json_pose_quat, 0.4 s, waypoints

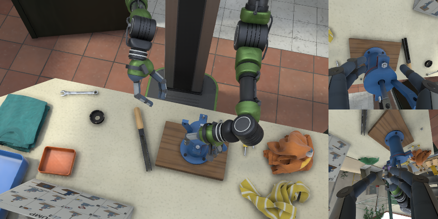R 515 -54 326, 48 53 -71, -74 67 0, 30, tips 0 -24 146, 12 22 146, -12 23 147. L 620 122 225, -1 -23 -97, -4 -97 23, 74, tips 0 46 145, 12 -45 146, -12 -45 146. Camera 1038 64 1277, -45 -8 -89, -18 98 1
{"right": {"position": [0.515, -0.054, 0.326], "rotation": [0.351, -0.377, 0.843, 0.155], "gripper": 0.030, "thumb": [0.000, -0.024, 0.146], "index": [0.012, 0.022, 0.146], "middle": [-0.012, 0.023, 0.147]}, "left": {"position": [0.620, 0.122, 0.225], "rotation": [0.114, 0.993, -0.019, -0.005], "gripper": 0.074, "thumb": [0.000, 0.046, 0.145], "index": [0.012, -0.045, 0.146], "middle": [-0.012, -0.045, 0.146]}}

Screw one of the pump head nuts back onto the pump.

{"right": {"index": [0.012, 0.023, 0.146]}, "left": {"position": [0.622, 0.135, 0.227], "rotation": [0.150, 0.988, -0.045, -0.007], "gripper": 0.075, "thumb": [0.000, 0.047, 0.145]}}
